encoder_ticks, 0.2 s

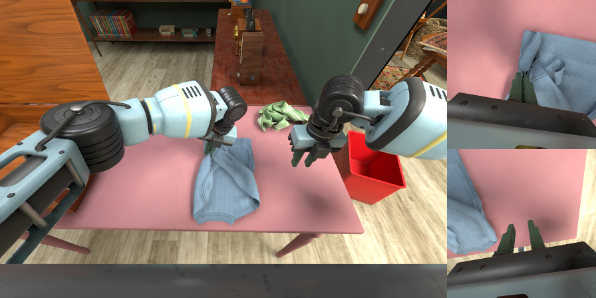R joints 102 48 -80 111 -98 92 -117, 468 -217 115, -1 1 -100, -1 -100 -1, 26. L joints 106 1 -99 59 77 -93 60, 565 50 38, 0 32 -95, -1 -95 -32, 3. Torso joints 416. Base. Head 0 52. Camera 184 0 536, 62 0 -79, 0 -100 0
3204,2591,1133,3313,928,3095,718,26,3252,2055,917,2721,2921,988,2734,3,416,0,0,2048,2048,2640

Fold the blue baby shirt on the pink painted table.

3204,2591,1133,3313,928,3094,718,26,3247,2018,903,2675,2912,970,2726,1,416,0,0,2048,2048,2640
